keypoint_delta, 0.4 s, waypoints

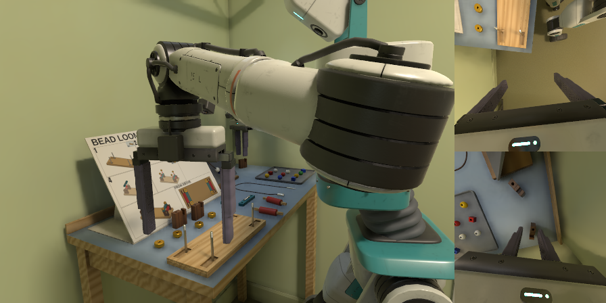R 63 279 1447, 0 100 -1, -59 1 81, 41. L -73 209 448, 0 100 0, 96 0 -29, 128. Base. Camera 358, -1 18 98, 100 4 0

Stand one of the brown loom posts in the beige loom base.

R493540503499502505498500504 L500500500 B500500500
